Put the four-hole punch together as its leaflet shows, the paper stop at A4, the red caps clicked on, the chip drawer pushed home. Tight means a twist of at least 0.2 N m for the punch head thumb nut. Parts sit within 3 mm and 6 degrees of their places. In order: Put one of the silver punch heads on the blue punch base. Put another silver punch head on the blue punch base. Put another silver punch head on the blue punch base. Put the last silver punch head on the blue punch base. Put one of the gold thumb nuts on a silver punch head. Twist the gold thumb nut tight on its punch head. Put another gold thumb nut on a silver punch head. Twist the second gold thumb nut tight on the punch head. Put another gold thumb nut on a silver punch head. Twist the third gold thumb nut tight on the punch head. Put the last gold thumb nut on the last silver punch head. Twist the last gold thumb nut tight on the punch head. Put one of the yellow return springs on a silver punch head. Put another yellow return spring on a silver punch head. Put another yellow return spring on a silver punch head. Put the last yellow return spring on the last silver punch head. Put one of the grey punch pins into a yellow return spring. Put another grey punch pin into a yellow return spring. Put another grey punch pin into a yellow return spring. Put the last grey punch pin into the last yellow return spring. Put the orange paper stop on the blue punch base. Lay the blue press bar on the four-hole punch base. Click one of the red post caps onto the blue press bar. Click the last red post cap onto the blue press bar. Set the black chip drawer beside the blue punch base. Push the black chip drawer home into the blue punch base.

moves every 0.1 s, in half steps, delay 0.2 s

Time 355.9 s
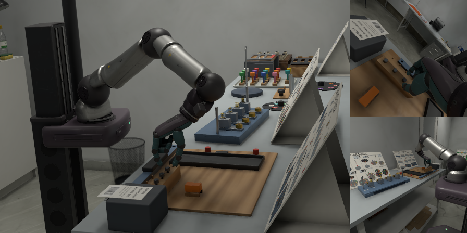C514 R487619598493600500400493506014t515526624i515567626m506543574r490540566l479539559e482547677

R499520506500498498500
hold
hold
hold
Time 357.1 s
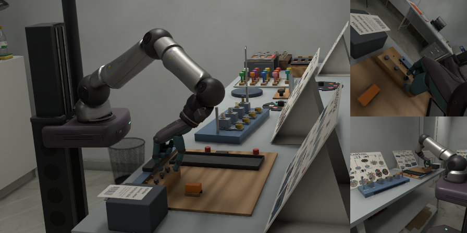C514 R487623599494600501400494505014t515526624i515567626m506543574r490540566l479539559e483548677

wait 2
Rt500505500i500494500
hold
Rt500505500i501494500
Rt500504500i501494500
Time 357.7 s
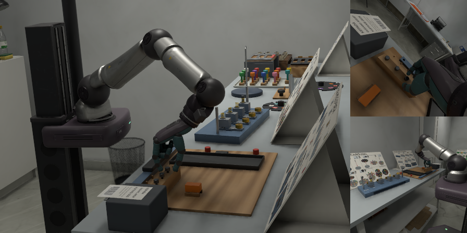C514 R487623598494600501400494505013t515527624i515566626m506543574r490540566l479539559e483548677

Rt500504500i501494500
Rt500504500
Rt500501500
Rt500506498i501492497m500500499r500500499
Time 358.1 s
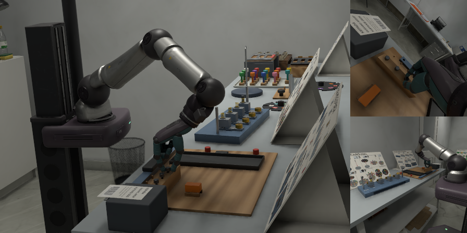C514 R487623598494600501400494505004t515533624i516559626m506543574r490540566l479539559e483548677

R500500502t501511496i502486495m500500497r500500497l500500498
Rt501514495i502484494
R500496502m500500497r500500497l501500497
R500492502m500500497r500500497
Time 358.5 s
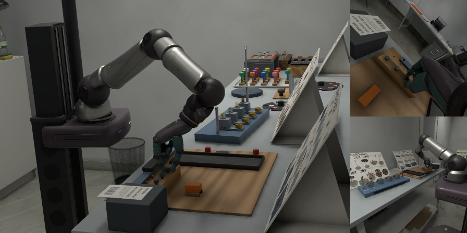C514 R487623598494600501400494505002t515534624i516558626m506543573r490540565l479539559e483548677

R500480502m500500497r500500497l501500498
R500466502m500500497r500500497l500500498
R500450502
R500438502m500500497r500501497l500500498
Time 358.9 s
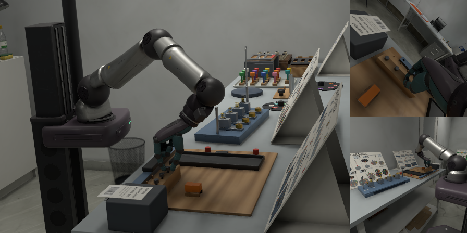C514 R487622598494600501400494505001t515534624i516557626m506544569r490540561l480539556e483548677

R500426502
R499414504m500500497l500501498
R505400517500496500500
R514386540500488500500m500501498r499501499e481444543
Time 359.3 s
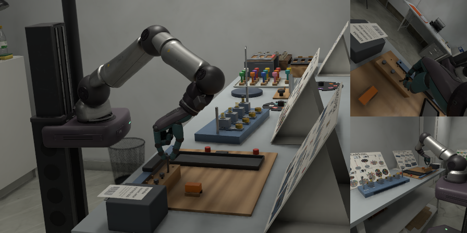C514 R487613598494600501400494505002t515534624i516557626m506544566r491541558l479539553e481545678

R528394573500476500500e480426576
R541416607500466500500m500501498r499501499l500501499e479416604
R553448631500458500500e477418624
R558474645500454502500e472424625
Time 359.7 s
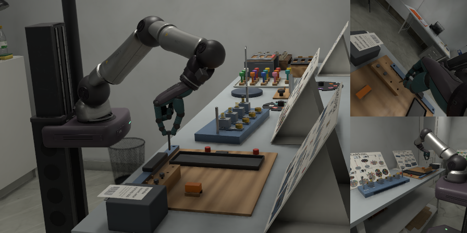C514 R489596603494600500400494499002t515534624i516557626m506545564r490541557l479540552e479536684

R562490647500452502500
R561498649500452500500
R561500649500452500500
R559498649500452500500
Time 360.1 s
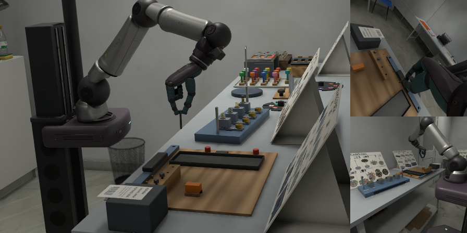C514 R499589626494600498404493474002t515534624i516557626m506545562r490542556l478541551e474523704

R560498647500452500500
R562498647502452500500
R562500647502452500500
R562500647502452500500
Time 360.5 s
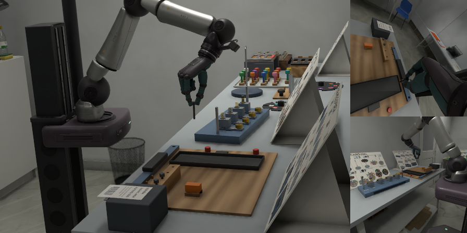C514 R509589650494600496414493449002t515534624i516557626m506545562r490542556l478541551e466516720

R560498647500452500500
R560498645500452500500
R560498647500452500500
R562500645500452500500
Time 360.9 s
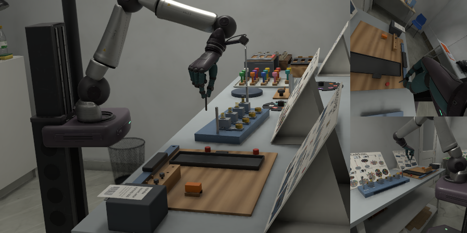C514 R520589675495600495432493427002t515534624i516557626m506545562r490542556l478541551e460513728

R562500647502452500500
R562500645502452500500
R560498647502452498500e510512531
R560498645500452498500
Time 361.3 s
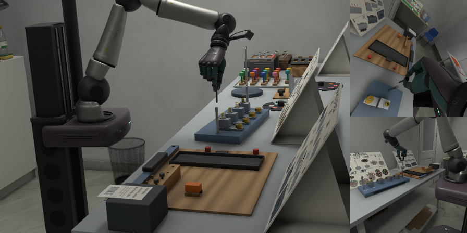C514 R531589699497600493455492411002t515534624i516557626m506545562r490542556l478541551e458513735

R560500645500452498500
R560504645500452500500
R556516636500454500500
R549536620502460500500
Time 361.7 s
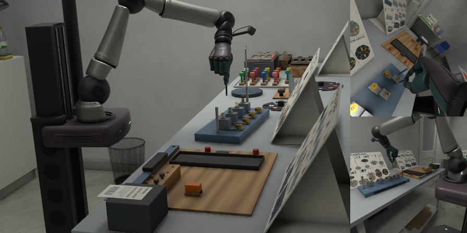C514 R541589724499600493481493402002t515534624i516557626m506545562r490542556l478541551e461515741

R536552591502470498500
R521558555502480498500
R509550526
R501534506
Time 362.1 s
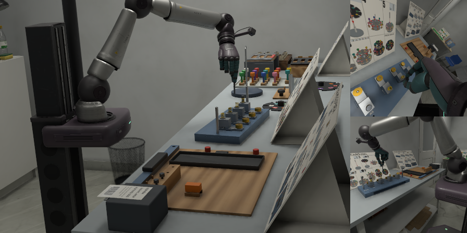C514 R550594745500600493505493400002t515534624i516557626m506545562r490542556l478541551e466520748

R498518500
hold
R498502498
hold
